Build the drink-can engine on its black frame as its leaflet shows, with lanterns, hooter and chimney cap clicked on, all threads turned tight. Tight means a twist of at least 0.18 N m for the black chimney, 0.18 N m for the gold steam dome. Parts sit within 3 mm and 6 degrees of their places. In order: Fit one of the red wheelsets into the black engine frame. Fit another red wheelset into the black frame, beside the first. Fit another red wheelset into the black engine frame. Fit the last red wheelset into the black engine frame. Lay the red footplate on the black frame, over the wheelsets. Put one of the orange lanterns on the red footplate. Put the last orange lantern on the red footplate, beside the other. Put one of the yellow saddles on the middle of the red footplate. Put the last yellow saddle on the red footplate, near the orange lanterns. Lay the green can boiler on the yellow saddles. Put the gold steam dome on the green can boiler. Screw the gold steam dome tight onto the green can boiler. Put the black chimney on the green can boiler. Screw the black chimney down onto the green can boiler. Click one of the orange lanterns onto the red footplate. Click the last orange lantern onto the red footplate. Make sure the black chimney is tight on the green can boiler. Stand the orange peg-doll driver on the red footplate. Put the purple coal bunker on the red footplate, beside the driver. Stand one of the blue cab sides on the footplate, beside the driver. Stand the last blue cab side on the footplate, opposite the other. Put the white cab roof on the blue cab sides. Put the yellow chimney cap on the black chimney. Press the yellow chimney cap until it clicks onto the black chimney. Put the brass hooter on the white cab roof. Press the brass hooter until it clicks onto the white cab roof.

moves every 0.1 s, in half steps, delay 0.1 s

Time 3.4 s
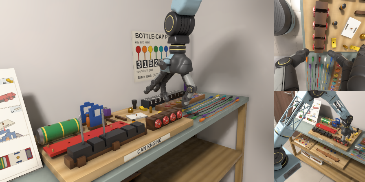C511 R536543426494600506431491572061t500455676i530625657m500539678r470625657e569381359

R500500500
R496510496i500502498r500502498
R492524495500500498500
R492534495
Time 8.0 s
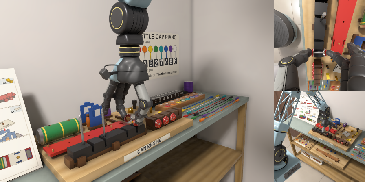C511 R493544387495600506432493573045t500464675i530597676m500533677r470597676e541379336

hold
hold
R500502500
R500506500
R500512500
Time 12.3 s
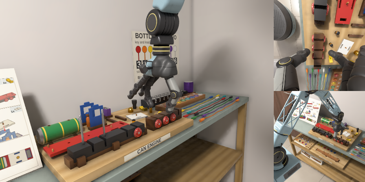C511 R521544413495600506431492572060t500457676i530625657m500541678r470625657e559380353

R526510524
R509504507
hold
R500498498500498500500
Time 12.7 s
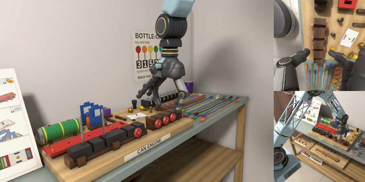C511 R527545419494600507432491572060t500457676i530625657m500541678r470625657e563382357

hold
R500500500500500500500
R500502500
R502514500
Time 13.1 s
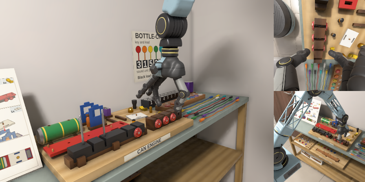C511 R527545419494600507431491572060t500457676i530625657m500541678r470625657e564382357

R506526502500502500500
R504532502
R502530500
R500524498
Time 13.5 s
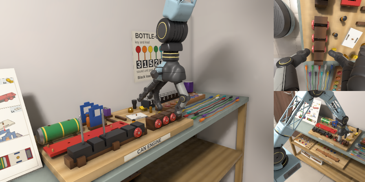C511 R528550419495600507432491573060t500457676i530625657m500541678r470625657e563385359

R500516500
R500508500
hold
R500500500
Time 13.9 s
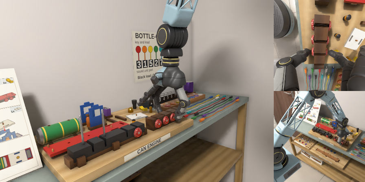C511 R528554419495600507432491573060t500457676i530625657m500541678r470625657e562387361

hold
Rt500501500m500499500
Rt500505500m500495500
Rm500492500
Rm500496500
Rt500505500m500496500
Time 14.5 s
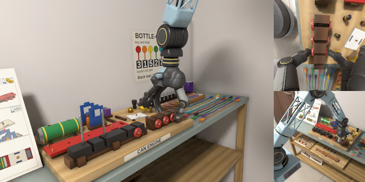C511 R528554419494600507432491573052t500461676i530625657m500535678r470625657e562387361

Rm500496500
Rt500509498i500498502m500485496r500498502
Rt500519495i500494505m500469490r500494505
R500496500t500528491i500493506m500457482r500493506
R500480500i500492506m500459483r500492506
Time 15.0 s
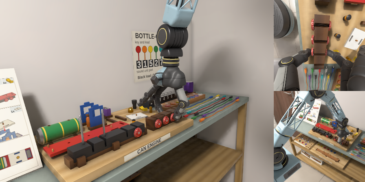C511 R528554419494600507432491573046t500463676i530623659m500533677r470623659e562387361

R500464498t500529491i500492506r500492506
R498460496t500527491i500492506m500462485r500492506
R494466495t500526492i500492505m500463486r500492505
R483474483t500525493i500492505m500464487r500492505
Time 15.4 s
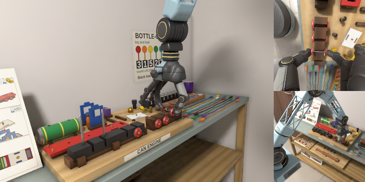C511 R528548418494600507432491573045t500464676i530613667m500532677r470613667e563383358

R467476471t500524492i500492505m500465487r500492505
R450480452t500523493i500492505m500466488r500492505
R435484441i500493504r500493504
R428488434i500496502m500467488r500496502
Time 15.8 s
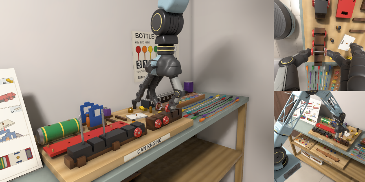C511 R521543412494600507432491573045t500464676i530603673m500532677r470603673e560379352

R426492430
R426496430498500498500t500522493i500498501r500498500
R426500432
R426502432r500497501
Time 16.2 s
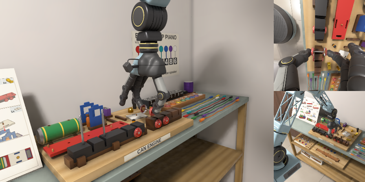C511 R505541398495600506432492573045t500464676i530599675m500532677r470598675e550377342

R428504434
R439508443
R454512458
R476508478
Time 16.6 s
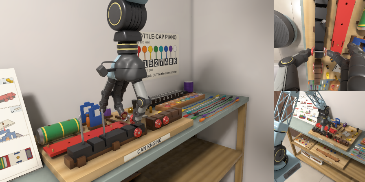C511 R491542384495600506432492573045t500464675i530598676m500532677r470596676e540378334

R493504493
hold
hold
R498506502
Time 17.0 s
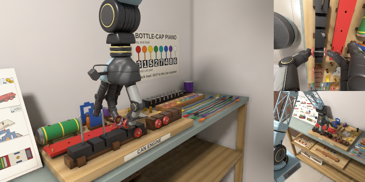C511 R488543381495600506432492573045t500464675i530598676m500532677r470595676e538379332

R496510502
R498508502
hold
hold
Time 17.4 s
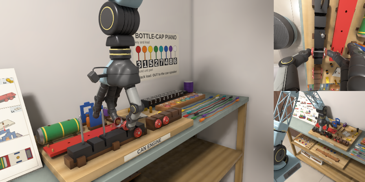C511 R487545381495600506432492573045t500464675i530598676m500532677r470595676e537380333

hold
R498504502
R498506502
R500510502
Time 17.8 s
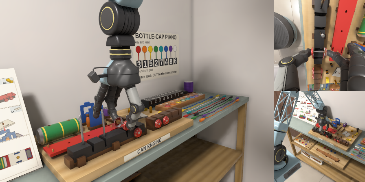C511 R487545381495600506432492573045t500464675i530598676m500532677r470595676e537380333

R502514500
R502518500
R500520500500502500500
R500522500
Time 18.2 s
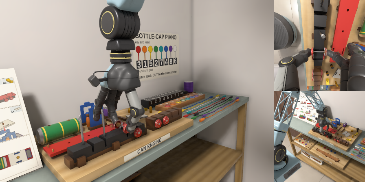C511 R487548382495600506432492573045t500464675i530598676m500532677r470595676e536382335

R500520498
R500520500
R500520500
hold
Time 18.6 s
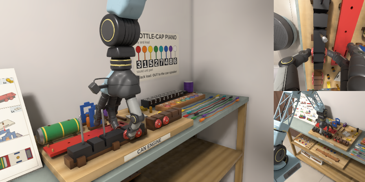C511 R487552381495600506432492573045t500464675i530598676m500532677r470595676e534385336

hold
R502500500
hold
R500500500t500517495m500474492r500499500
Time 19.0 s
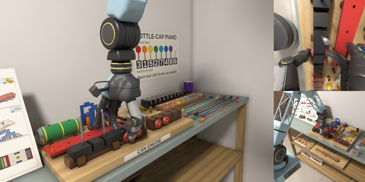C511 R487554381495600506432492573045t500464675i530598676m500532677r470595676e533386337

Rt500506499m500491498r500499500
Rt500499500m500500501r500501500
Rm500501500r500501500
Rt500499500
Rm500500499
Rt500497500m500502500
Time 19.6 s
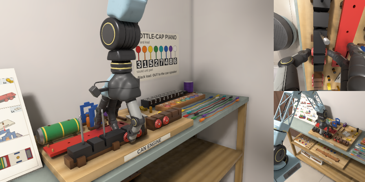C511 R487554381495600506432492573050t500462676i530598676m500535678r470596676e533386337

Rt500494500i500509495m500506500r500509495
Rt500494500i500516491m500506500r500517491
Rt500497500i500516490m500504500r500520488
R500496500i500512491m500501500r500517488
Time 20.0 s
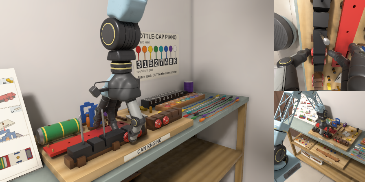C511 R487554381495600506432492573059t500457676i530606671m500539678r470604672e533386337

R500470500t500501500i500506495r500512490
R500448500i500507495r500508493
R502458500r500505496
hold
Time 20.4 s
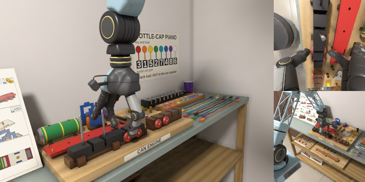C511 R487548381495600506432492573060t500457676i530614666m500541678r470622659e535382334

R500502500i500507494
hold
R502498502t500499500
R517494517i500502498
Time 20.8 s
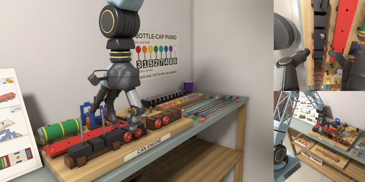C511 R487546381495600506432492573060t500457676i530623659m500541678r470624657e536381334

R537488533
R556486550
R567490563500498502500i500502498
R572494568i500503497
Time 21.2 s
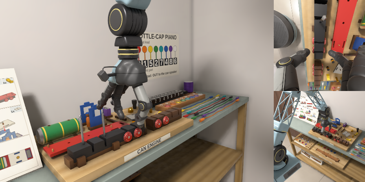C511 R494544388495600506432492573061t500457676i530622659m500541678r470624657e541380337

R574498568
R574500568502500500500
R572504566e539504535
R561508555e533508533
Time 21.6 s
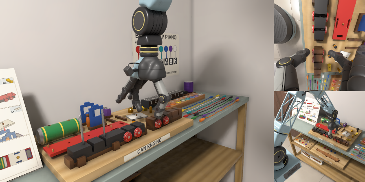C511 R509544402494600506432491572061t500457676i530622659m500541678r470624657e552379347

R548510542500500500500e527510530
R526508524e515506517
R509502507e504502504
Re498500498
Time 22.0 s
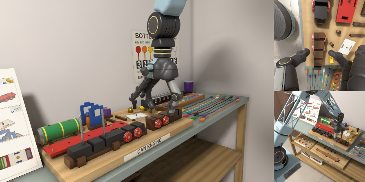C511 R520546412494600506431491572061t500457676i530622659m500541678r470624657e558381353

hold
R500502500
R502514498
R502526498
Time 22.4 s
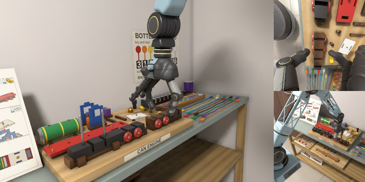C511 R520546412494600507431491572061t500457676i530622659m500541678r470624657e558381353

R502532500
R500528500
R500522500
R500516500
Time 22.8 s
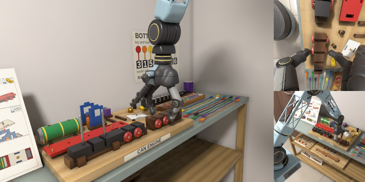C511 R520552412495600507431491572061t500457676i530622659m500541678r470624657e556385356

R500508500
hold
hold
Rt500503500i500503498m500497500
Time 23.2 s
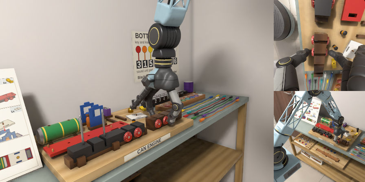C511 R520554411494600507431491572061t500457676i530622659m500541678r470624657e556386357

Rt500507500m500495500
Rt500510500
Rt500505500m500495500
Rt500505500m500495500
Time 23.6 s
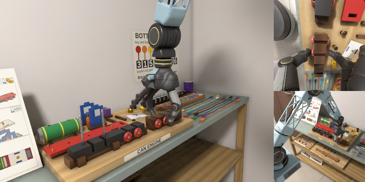C511 R520554411494600507431491572050t500463676i530624657m500537678r470624657e556386357

Rt500504499i500499501m500492498r500499501
Rt500515496i500494505m500476493r500494505
Rt500526491i500493506m500461485r500493506
R500488500t500528490i500492506m500459483r500492506
R500470500t500529490i500492506m500459483r500492506
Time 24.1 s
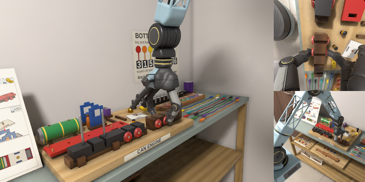C511 R520554411494600507431491572046t500465675i530620661m500534677r470620661e556386357

R498458498t500528491i500492506m500460484r500492506
R494462495t500527491i500492505r500492505
R483468485i500492505m500461485r500492505
R467470471t500526492i500492505r500492505
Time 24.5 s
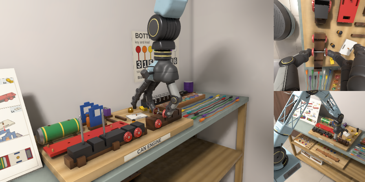C511 R519547411494600507432491572045t500465675i530610668m500534677r470610668e557381353

R450470454i500492505m500462486r500492505
R435468441t500525492i500492504r500492504
R426470432i500493503r500495502
R422472428i500495502m500463486r500496501
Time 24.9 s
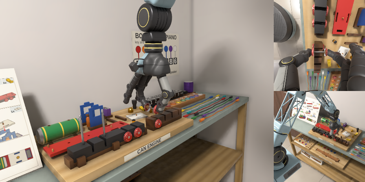C511 R509540402494600507432491572045t500465675i530601674m500534677r470600674e553377344

R422474426i500497502r500496501
R422474428
R422472428
R424472426
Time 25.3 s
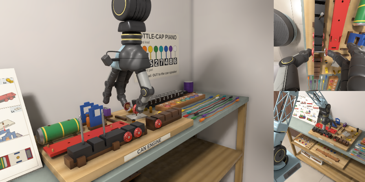C511 R493534386494600507432491572045t500465675i530596676m500534677r470595676e545373332

R428470430
R437466437
R452476450498500498500
R467500465
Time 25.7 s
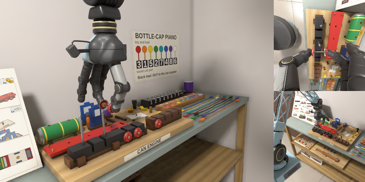C511 R477528371494600507432491572045t500465675i530595677m500534677r470594676e539371320

R482534481
R496562498
R505570508
R507566507
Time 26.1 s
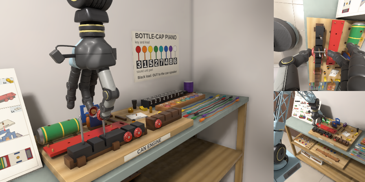C511 R473533366496600506432492573045t500465675i530595677m500534677r470594676e534375319

R504546504
R502520500
hold
hold
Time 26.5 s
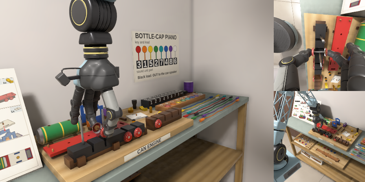C511 R473543368495600506431493572045t500465675i530595677m500534677r470594676e529380323

hold
R498506502
R498510502
R498508502
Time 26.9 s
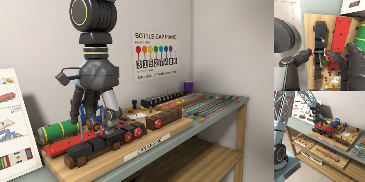C511 R473544368495600506431492572045t500465675i530595677m500534677r470594676e529380323

hold
hold
hold
R502502500
R502506500
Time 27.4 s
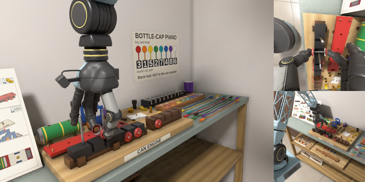C511 R473545368495600506431492572045t500465675i530595677m500534677r470594676e529381324

R500510500
R500514500
R500518500
R500520500
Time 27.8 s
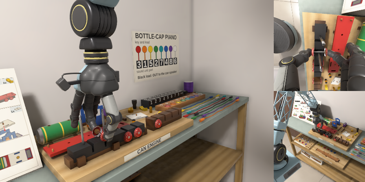C511 R473547368495600506431492572045t500465675i530595677m500534677r470594676e528382325

R500520500
R502520500
R502522500
R500520500
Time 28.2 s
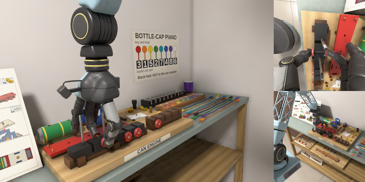C511 R473551368495600506431492572045t500465675i530595677m500534677r470594676e526385326

R500512500
hold
hold
hold
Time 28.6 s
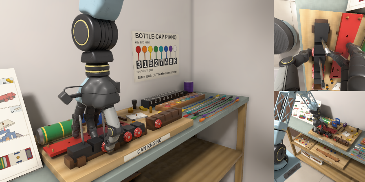C511 R473554368495600506431492572045t500465675i530595677m500534677r470594676e525387327

Rt500519495m500471491
Rt500507499m500490498
Rt500499500m500500501
Rm500501500
Rt500499500
Rm500500499
Rt500497500i500504498m500502500r500504498
